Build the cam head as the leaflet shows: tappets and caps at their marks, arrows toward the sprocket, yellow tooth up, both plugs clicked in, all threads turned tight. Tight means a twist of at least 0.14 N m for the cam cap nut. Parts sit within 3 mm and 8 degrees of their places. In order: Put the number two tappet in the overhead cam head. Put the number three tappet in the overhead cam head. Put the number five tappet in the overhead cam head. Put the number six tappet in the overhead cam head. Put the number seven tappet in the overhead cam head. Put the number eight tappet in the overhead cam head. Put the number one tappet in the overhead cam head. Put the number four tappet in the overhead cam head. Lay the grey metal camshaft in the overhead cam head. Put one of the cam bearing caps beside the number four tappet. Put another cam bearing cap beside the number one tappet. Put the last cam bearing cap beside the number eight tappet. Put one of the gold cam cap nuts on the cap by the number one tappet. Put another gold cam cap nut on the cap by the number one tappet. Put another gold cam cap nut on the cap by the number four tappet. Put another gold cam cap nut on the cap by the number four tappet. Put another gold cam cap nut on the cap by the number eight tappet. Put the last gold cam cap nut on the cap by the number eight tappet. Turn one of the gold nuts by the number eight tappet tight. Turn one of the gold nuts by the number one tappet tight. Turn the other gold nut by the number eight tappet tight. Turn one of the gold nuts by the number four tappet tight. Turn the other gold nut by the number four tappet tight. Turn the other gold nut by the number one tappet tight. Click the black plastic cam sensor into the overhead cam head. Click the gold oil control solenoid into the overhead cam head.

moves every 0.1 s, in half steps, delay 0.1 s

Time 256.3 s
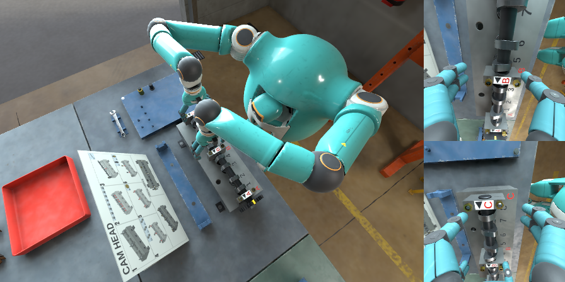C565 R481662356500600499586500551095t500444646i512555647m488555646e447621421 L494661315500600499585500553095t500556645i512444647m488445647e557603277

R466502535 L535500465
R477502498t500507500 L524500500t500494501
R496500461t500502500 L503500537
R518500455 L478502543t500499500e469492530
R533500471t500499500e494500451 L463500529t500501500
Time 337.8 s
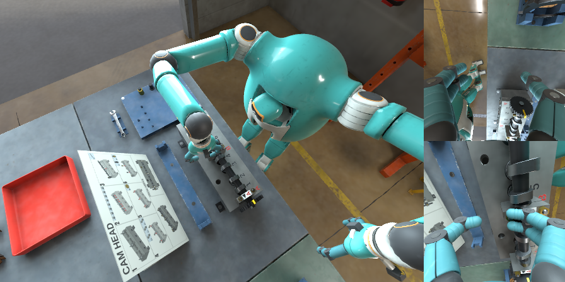C565 R488665309501600499594499534039t500471630i512526630m488528630e455620376 L582645242500600500415500448095t500557645i512444646m488444647e651597265

Ri500503502
hold
R500502500500502500500m500499501
R501502498499488502500i500504502
R502502495501476503500
R502498496502478501500i500504501
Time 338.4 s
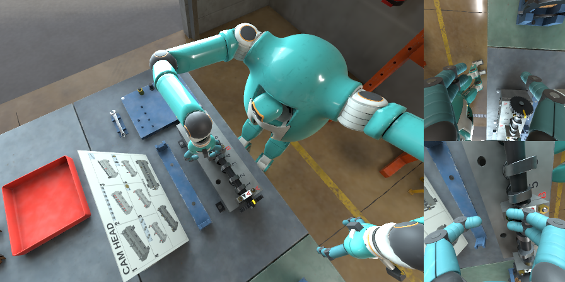C565 R488665309501600499594499535039t500471630i512526630m488528631e455620376 L582645242500600500415500448095t500557645i512444646m488445647e651597265

R501492498500486500500i500504501
R500482500i500504501
R504474502
R511478505i500499499m500500499
R518486508i500498499
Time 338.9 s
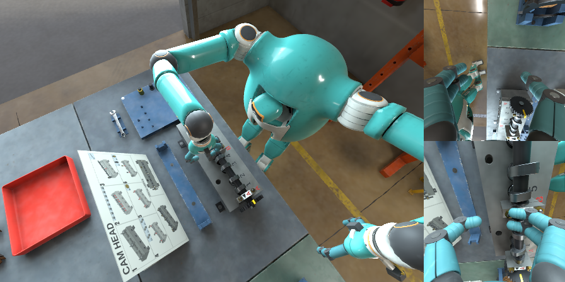C565 R489662309501600499589500545041t500471630i512530632m488528631e456618375 L582645242500600500415500448095t500557645i512444646m488445647e651597265

R518494508i500498499
R513498506
R507500503
Ri500499500
hold
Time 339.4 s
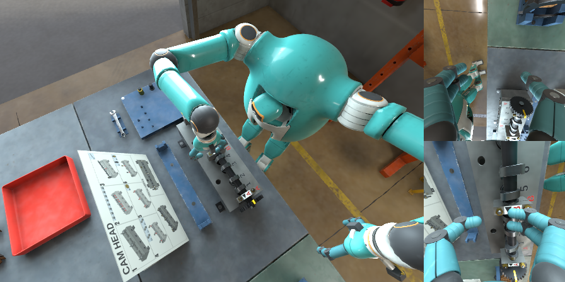C565 R492660311501600499589500545040t500471630i512529631m488528631e456617375 L582645242500600500415500448095t500557645i512444646m488444647e651597265

hold
R510494492500528500500
R523486482500558500500
R533486475500576500500 L500500500
R537490471500586500500e524478467
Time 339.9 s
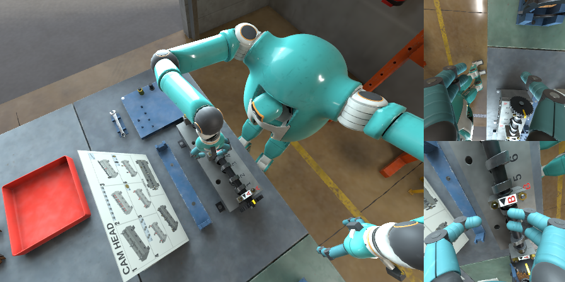C565 R496658308501600499598500518040t500471630i512528631m488528631e458616372 L582645242500600500415500448095t500557645i512444646m488445647e651597265

R541494468500592500500e527478464
R541494468500592500500e528482462
R542496466498592499500e530486463
R542498466498590499500e531486466
R541498468500590500500
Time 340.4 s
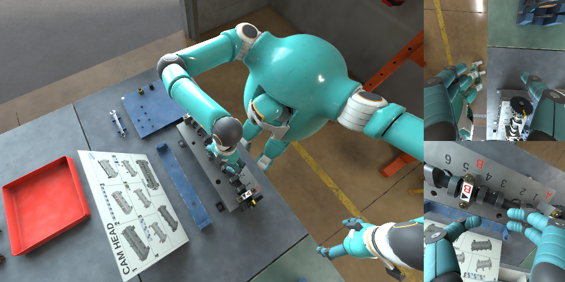C565 R507656299500600499578499437040t500471630i512528631m488528631e465611362 L582645242500600500415500448095t500557645i512444646m488445647e651597265

R541500468500592500500
R541500468498592499500
R541500468498592499500
R541502468500592500500e538486469
R541502468500592500500e542484471
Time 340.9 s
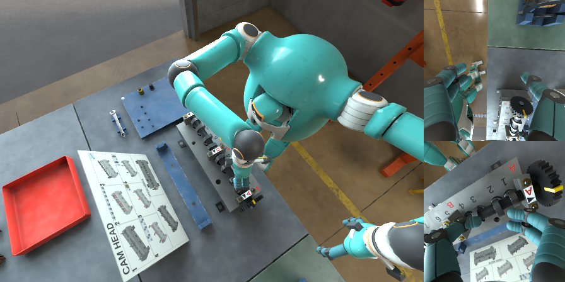C565 R519657290500600499502499400040t500471630i512528631m488528631e475608353 L582645242500600500415500448095t500557645i512444646m488445647e651597265

R542504466498590499500e542488471
R541504468498590499500e543490473
R541510468500592500500e544496471
R538508469500588500500e544496476
R530514476501572498500e532502482
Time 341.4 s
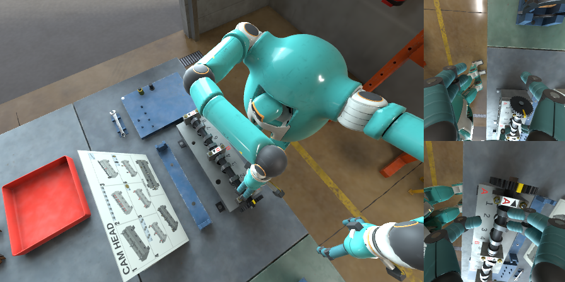C565 R530658281500600500425500434040t500471630i512528631m488528631e487605344 L582645242500600500415500448095t500557645i512444646m488445647e651597265

R520510485498552499500
R508510493498528499500
hold
hold
hold
hold
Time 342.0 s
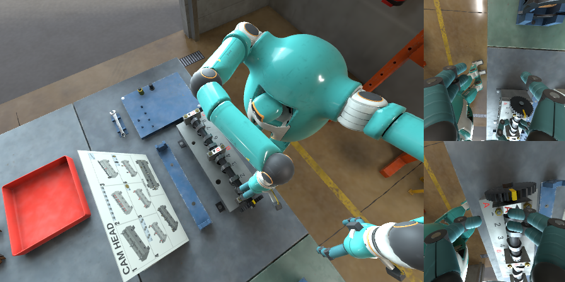C565 R534660278501600499408501461040t500471630i512528631m488528631e492606342 L582645242500600500415500448095t500557645i512444646m488445647e651597265

hold
R509502504
R518506508
R521510507502502501500
R517514506
R510514502
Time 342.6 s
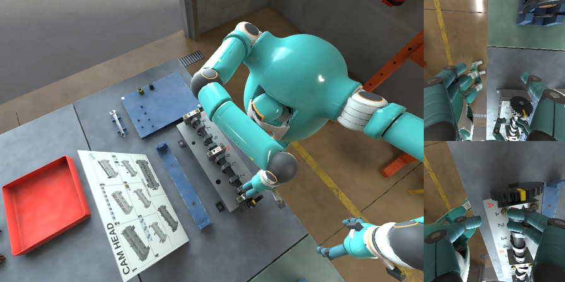C565 R537661280501600500408501462040t500471630i512528631m488528631e493606341 L582645242500600500415500448095t500557645i512444646m488444647e651597265

R504510502
R498508504
R498506504
R501504498
R502502495
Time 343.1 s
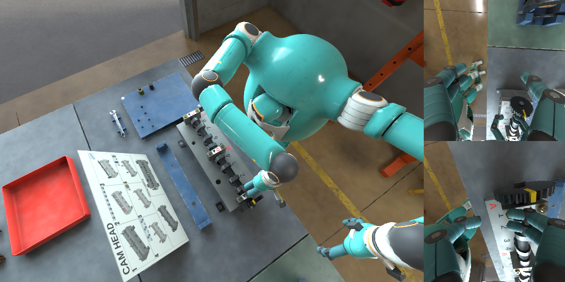C565 R538664281501600500408501462040t500471630i512528631m488528631e493607341 L582645242500600500415500448095t500557645i512444646m488445647e651597265

R501504498
R498504504
R498506504
R500506500499502502500
R502504495499520502500
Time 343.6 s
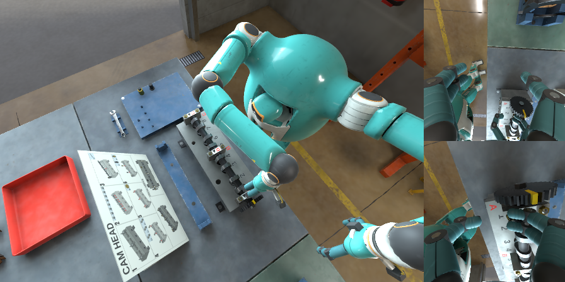C565 R538665280501600500408501462040t500471630i512528631m488527630e493608341 L582645242500600500415500448095t500557645i512444646m488444647e651597265

R502502490500540500500
R503502488501550498500
R501502487500550500500i500502501
R500502489500550500500e510492498
R499502488498552499500
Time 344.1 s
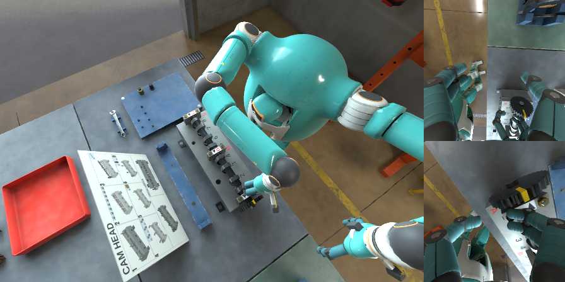C565 R538665278500600500400500495039t500471630i512526630m488528630e496608339 L582645242500600500415500448095t500557645i512444646m488445647e651597265

R499502488500552500500i500503501
R497502488500550500500
R496502489498550499500
R494502489498548499500i500504502m500499501
R496502494500532500500
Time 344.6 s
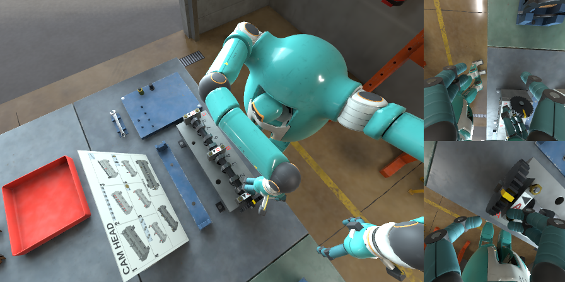C565 R538665275500600500409500541039t500471630i512526630m488529630e498607339 L582645242500600500415500448095t500557645i512444646m488445647e651597265

hold
Ri500505501
hold
R498502499498504499500
R499502497498512499500i500506501
R497504497500518500500m500498500
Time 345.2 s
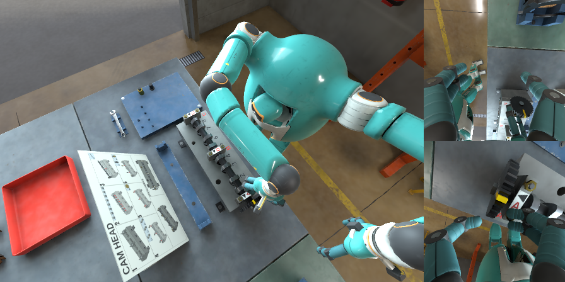C565 R538665274501600500415500553040t500471630i512526630m488529631e499607338 L582645242500600500415500448095t500557645i512444646m488445647e651597265

R497504497500514500500i500506501
R498502499
Ri500507502m500497501
hold
R500502500499500502500
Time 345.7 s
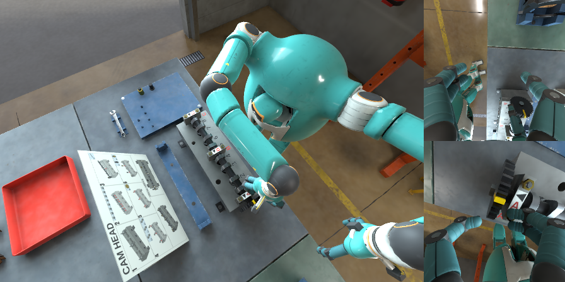C565 R537665273501600500419501559040t500471630i512527630m488529631e499607338 L582645242500600500415500448095t500557645i512444646m488444647e651597265

R501502503499488502500m500496501
R502502505500476500500i500508502e496496505
R500498504498478499500m500496500
R501492503498486499500
R499482502
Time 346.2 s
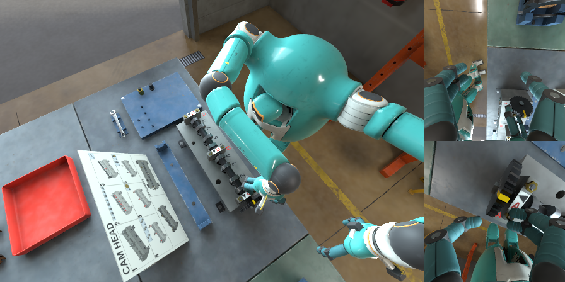C565 R538665274500600500411500546041t500471630i512532632m488527631e499606338 L582645242500600500415500448095t500557645i512444646m488445647e651597265

R497474501i500501500
R489480506i500496499m500501500
R482488510i500494499m500502500
R482494510i500495499
R486498507i500497499
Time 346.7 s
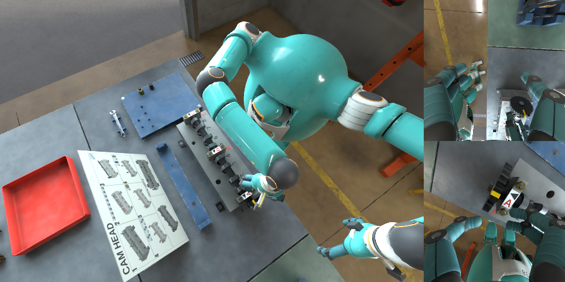C565 R535660276500600499411501545040t500471630i512530632m488527631e497604340 L582645242500600500415500448095t500557645i512444646m488444647e651597265

hold
hold
hold
hold
R497486501500498500500
R492472507500494500500
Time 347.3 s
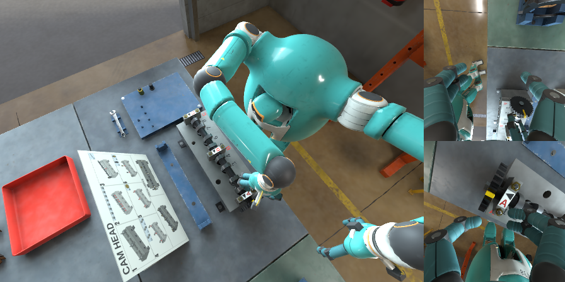C565 R534660277501600500411501545040t500471630i512528631m488527631e495603341 L582645242500600500415500448095t500557645i512444646m488445647e651597265

R480470526500486500500
R463476547500476500500
R446482566502468501500e429484549
R437488577503462499500e421488563
R433494581503458499500
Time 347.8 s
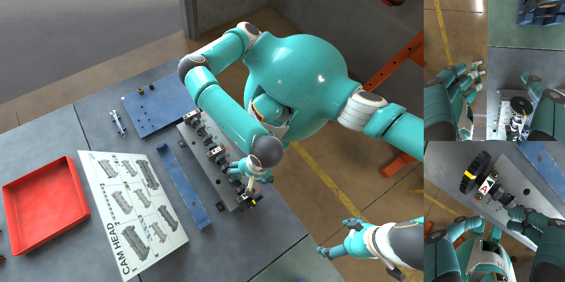C565 R524653288500600499403500525040t500471630i512528631m488527631e484599348 L582645242500600500415500448095t500557645i512444646m488445647e651597265

R432498583501458498500
R432504583501460498500
R433502581502460501500
R433504581502460501500
R432506583503460499500
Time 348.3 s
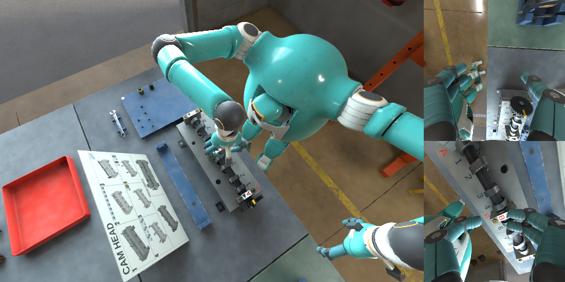C565 R505653311500600499401500486040t500471630i512528631m488527631e463601370 L582645242500600500415500448095t500557645i512444646m488444647e651597265

R432508583503460499500e455510594
R434508582503460499500
R435508580501460498500
R433510581500460500500
R433512581502458501500
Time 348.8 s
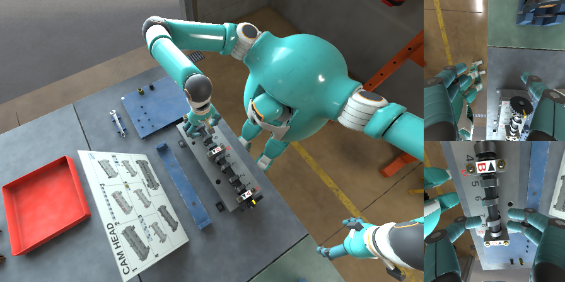C565 R487655334501600499413501450040t500471630i512528631m488527631e451605396 L582645242500600500415500448095t500557645i512444646m488445647e651597265

R433512580502458501500
R433514580500460500500
R434514582501460498500
R434514582501460498500
R433516581500460500500
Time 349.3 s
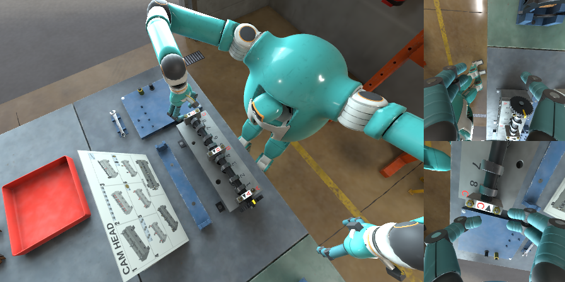C565 R468659356501600500439501421040t500471630i512528631m488527631e450608426 L582645242500600500415500448095t500557645i512444646m488445647e651597265

R433518580502458501500
R435518580502458501500
R435520580500458500500
R433520580500460500500
R433522580500460500500
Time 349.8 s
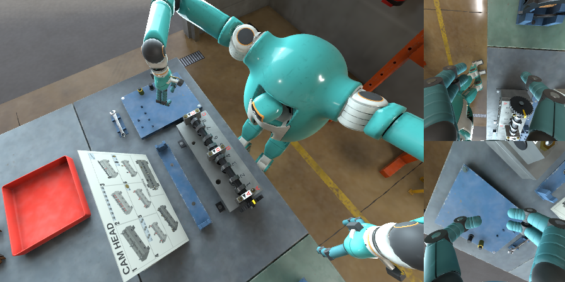C565 R449664379501600500474500404040t500471630i512528631m488527631e460606451 L582645242500600500415500448095t500557645i512444646m488445647e651597265

R435524580500458500500
R435526580499458502500
R436528579499458502500
R436530579500458500500
R437534577500460500500
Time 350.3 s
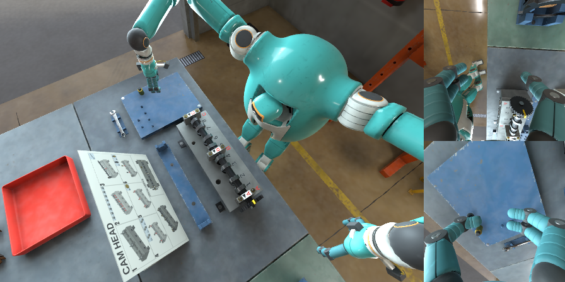C565 R431671401501600500512500401040t500471630i512528631m488527631e470602462 L582645242500600500415500448095t500557645i512444646m488445647e651597265

R438540575499460502500
R442546570499460502500
R454548558499464502500
R468548541502470501500
R482536520502480501500
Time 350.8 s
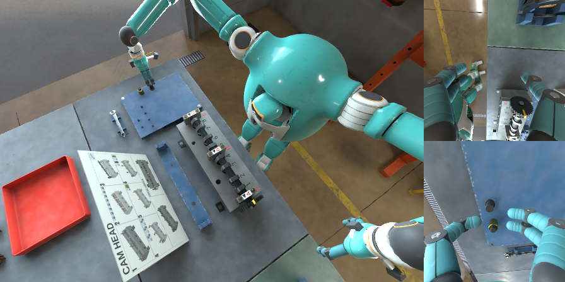C565 R416683419501600499546499411040t500471630i512528631m488527631e471602464 L582645242500600500415500448095t500557645i512444646m488445647e651597265

R492522507499490502500
hold
hold
hold
hold
R501512498
